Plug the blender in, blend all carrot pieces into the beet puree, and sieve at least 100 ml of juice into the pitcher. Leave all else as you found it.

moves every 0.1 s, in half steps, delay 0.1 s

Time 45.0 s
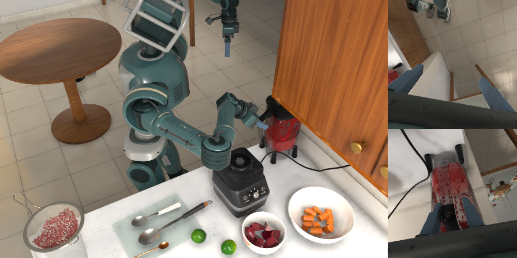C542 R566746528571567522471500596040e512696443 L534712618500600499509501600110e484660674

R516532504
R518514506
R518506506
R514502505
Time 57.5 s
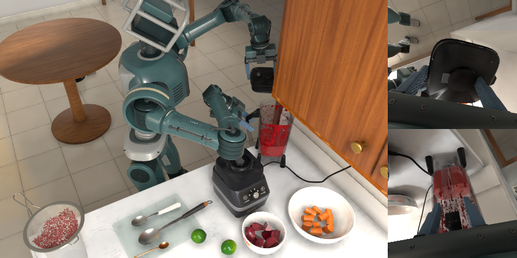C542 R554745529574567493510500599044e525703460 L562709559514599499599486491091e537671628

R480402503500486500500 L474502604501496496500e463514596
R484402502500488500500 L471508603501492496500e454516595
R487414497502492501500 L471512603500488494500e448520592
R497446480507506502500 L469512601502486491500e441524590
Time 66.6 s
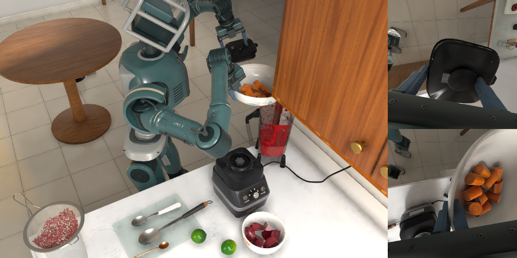C542 R535709529531592524577460550008e510685443 L544716623531595504594469515091e494691683

R474506598520492507500e543502555
R475504587523494508500e534510545
R486498555523496510500e516520512
R497490521526498512500
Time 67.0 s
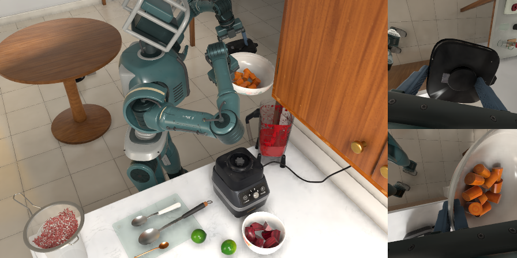C542 R530712550521590538578461550008e521684457 L544716623531595504594469515091e494690683

R504484499528502513500
R506482492528502513500
R506482492526502514500
R505484495526500514500
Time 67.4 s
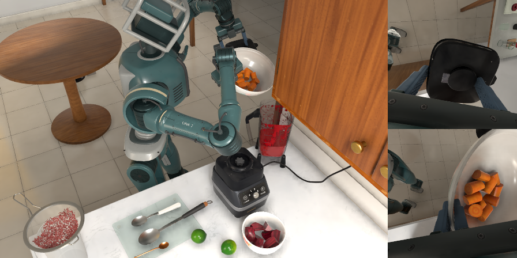C542 R530709550509584554583463542008e520692452 L544716623531595504594469515091e494691683

R505484495526500514500
R506482492526502514500
R504484493521502511500
R503486497516500506500
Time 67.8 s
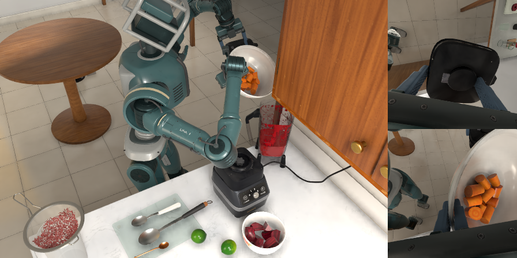C542 R532707549499574568588468535008e516700447 L544716623531595504594469515091e494691683

R502490499511500501500
hold
hold
R500496500505500495500
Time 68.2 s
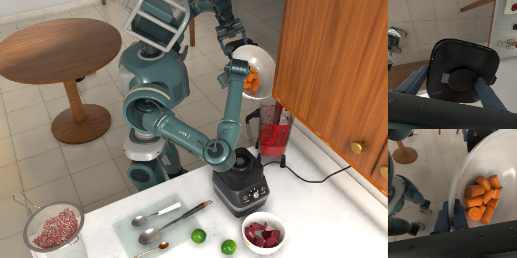C542 R532706548497570571589470534008e515702445 L544716623531595504594469515091e494691683

R500496500506500492500
R499494498507500494500
R501490496510500499500
R504488493515498502500
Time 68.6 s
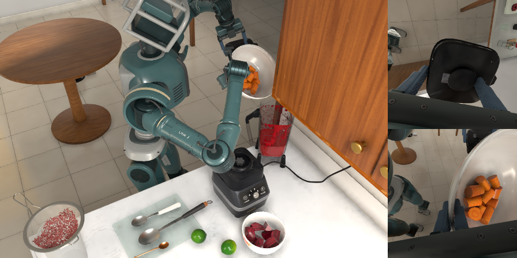C542 R532706548497569572589469533008e514703445 L544716623531595504594469515091e494691683

R508486490516498504500
R508486490516500506500
R506486490516500506500
R506486490516500506500
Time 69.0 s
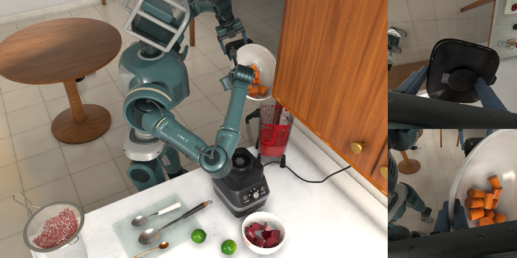C542 R533704546492561579591472531008e512707443 L544716623531595504594469515091e494691683

R508484490518500504500
R508486490518500504500
R506486490516498506500
R506486490516498506500
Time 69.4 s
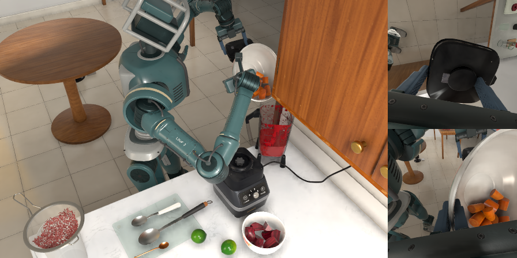C542 R535702544488552585592475529008e510711441 L544716623531595504594469515091e494691683

R508486492516500506500
R508484490516500506500
R506484490516500504500
R506486490516500504500
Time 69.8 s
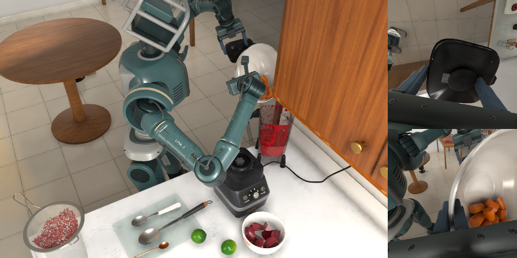C542 R537699542483542589594479527008e508714440 L544716623531595504594469515091e494691683

R508486490516500506500
R509488487518500506500
R509486487518500506500
R509486487516500506500
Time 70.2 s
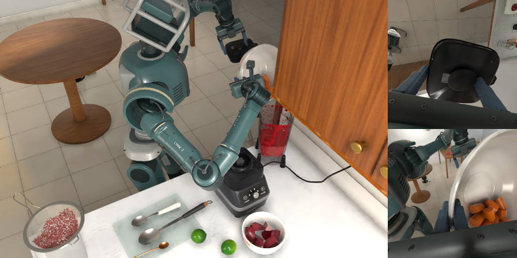C542 R539697539481531593595483525008e506718439 L544716623531595504594469515091e494691683

R509486487516500506500
R509486487516500506500
R509488487516500506500
R511488487516500506500
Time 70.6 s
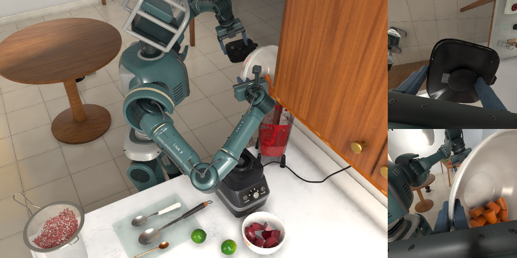C542 R541695536479521596596488524008e505721439 L544716623531595504594469515091e494691683

R509486487516500506500
R509486487516500506500
R509488487516500506500
R509488487517500508500
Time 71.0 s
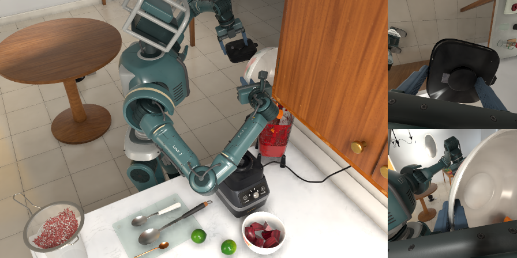C542 R543693533478510597597493523008e504724439 L544716623531595504594469515091e494691683

R511488485517498508500
R514488482519500508500
R514488482521500509500e492514500
R514488482521500511500e492514500
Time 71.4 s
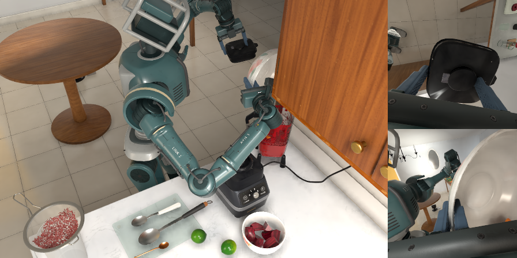C542 R546691530478497597597498522008e502728440 L544716623531595504594469515091e494691683

R515490479520500511500e495516503
R517490479520500511500e496522507
R515488479521500511500e496524509
R513490480519500509500e496522509
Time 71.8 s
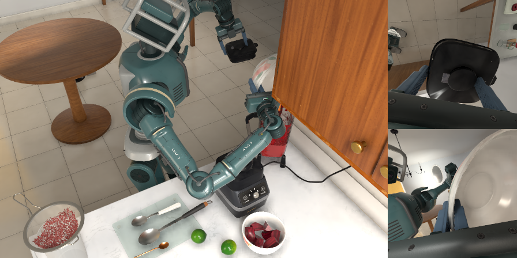C542 R550690525479481596597506523008e501731440 L544716623531595504594469515091e494691683

R512492482516500506500e496518507
R508492490513500503500e498512507
Re499508504
R498496501504498499500
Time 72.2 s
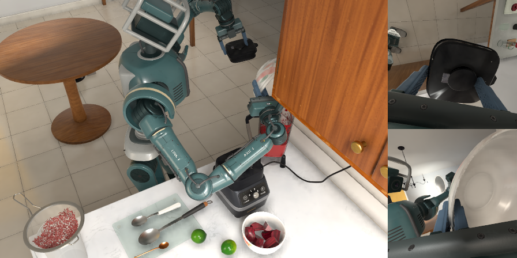C542 R552689522481471594597510523008e500734441 L544716623531595504594469515091e494690683

R498496501
hold
hold
hold
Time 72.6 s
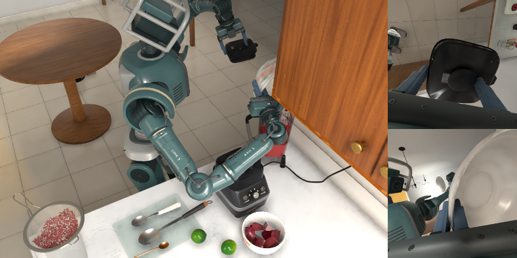C542 R552689522480472594597510524008e500734441 L544716623531595504594469515091e494691683

hold
hold
hold
hold
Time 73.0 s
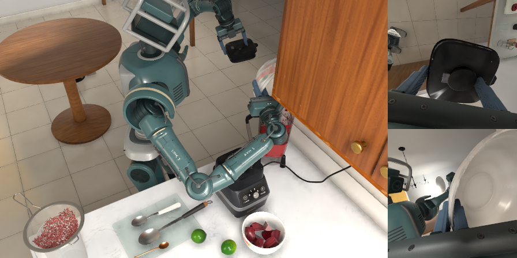C542 R552689522480472594597510524008e500734441 L544716623531595504594469515091e494691683

hold
hold
hold
hold
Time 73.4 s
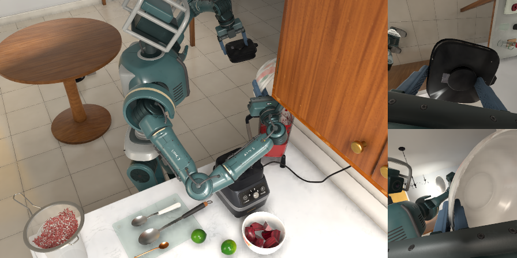C542 R552689522480472594597510524008e500734441 L544716623531595504594469515091e494691683

hold
hold
hold
hold
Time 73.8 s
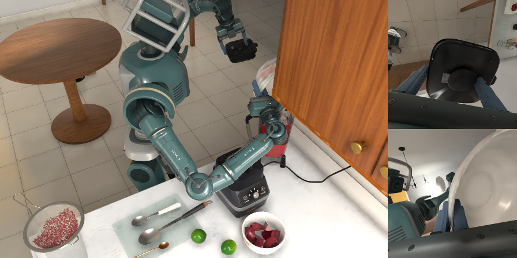C542 R552689522480472594597510524008e500734441 L544716623531595504594469515091e494691683

hold
hold
hold
hold
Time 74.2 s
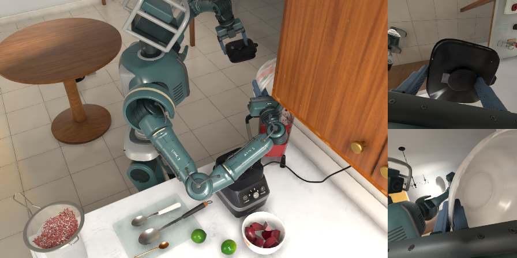C542 R552689522480472594597510524008e500734441 L544716623531595504594469515091e494691683

hold
hold
hold
hold
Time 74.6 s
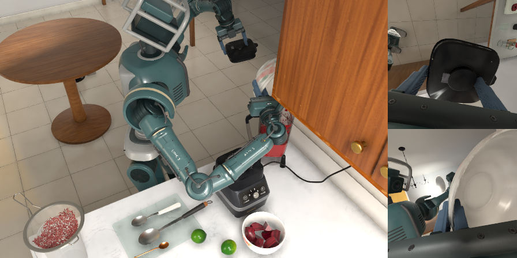C542 R552689522480472594597510524008e500734441 L544716623531595504594469515091e494691683

hold
R492498508498500492500
R486500516493500487500
R477500525487500483500
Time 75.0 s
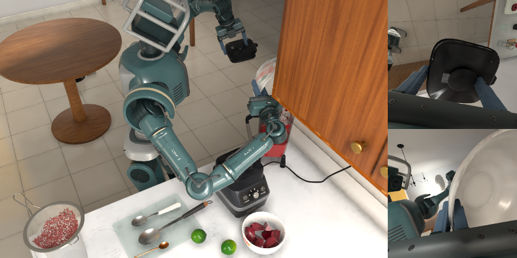C542 R551689523479475595597509523008e500733441 L544716623531595504594469515091e494691683

R475502529482500480500
R473502532480500478500
R475502531480500478500
R475502531482500478500
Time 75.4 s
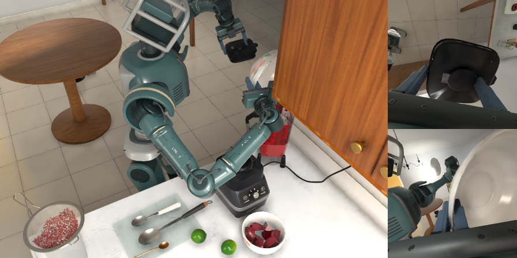C542 R546690529477494597597500523008e502728440 L544716623531595504594469515091e494691683

R475502529482502478500
R477504529482502478500
R476506527480500478500
R478510526479498476500
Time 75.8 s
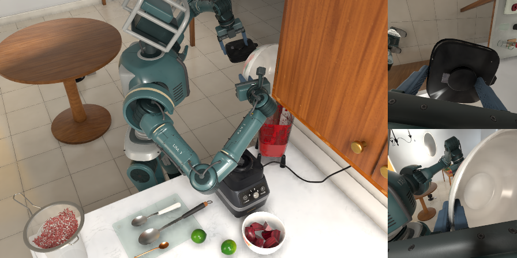C542 R541692536479515596597490523008e504722439 L544716623531595504594469515091e494691683

R479514524479500476500
R481514523479500476500
R481514522479500476500
R479514524479500476500
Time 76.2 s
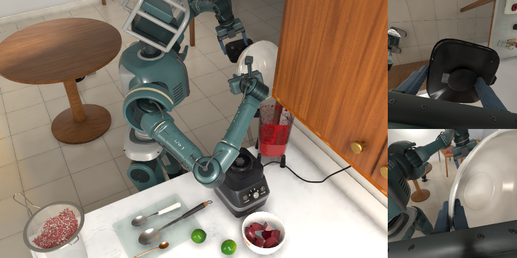C542 R537696542482537591595481526008e507715440 L544716623531595504594469515091e494691683

R481514523479500476500
R483512521479500476500
R482512519480500478500
R484512519480498478500
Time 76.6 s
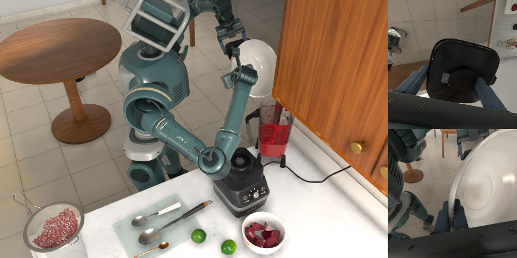C542 R533699547490557582591472531008e511707442 L544716623531595504594469515091e494691683

R489512515479498476500
R492512510479500476500
R495512505479500476500
R498510501477500477500
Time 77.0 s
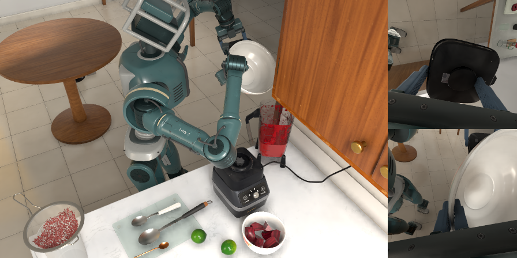C542 R530703550499572569586466537008e516699446 L544716623531595504594469515091e494691683

R501508498477500477500
R503508495479500476500
R504510491479500476500
R508506475480502478500
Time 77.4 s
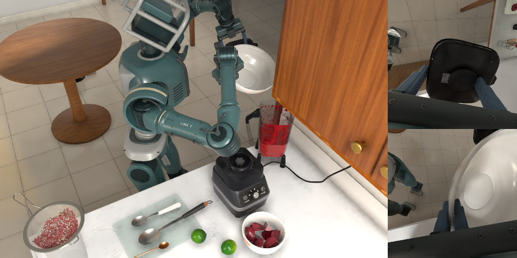C542 R530706549511584554581461544008e518691451 L544716623531595504594469515091e494691683

R512504458483504482500
R515502430488510485500
R519500408489514488500e448496445
R523496397491516490500
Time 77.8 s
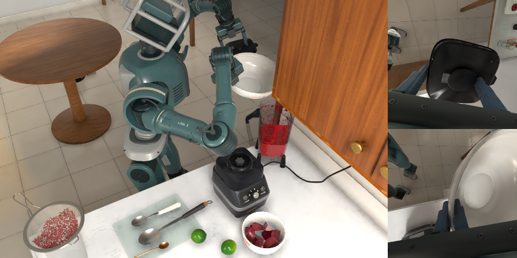C542 R533708538522589540579459546008e515687447 L544716623531595504594469515091e494691683

R522496393491516488500
R524496393491516488500
R524496393491516490500
R522498393491516490500
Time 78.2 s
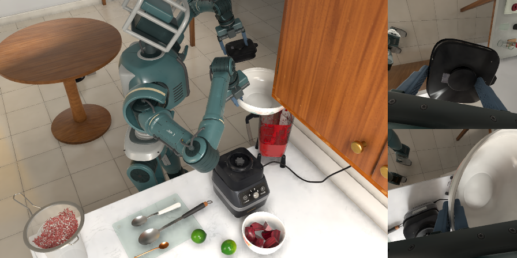C542 R538708514531590529582459540008e501690434 L544716623531595504594469515091e494691683

R522500393491516490500
R524506394492516492500e432512470
R525512396494518493500e433512474
R524518401496518493500e434516478
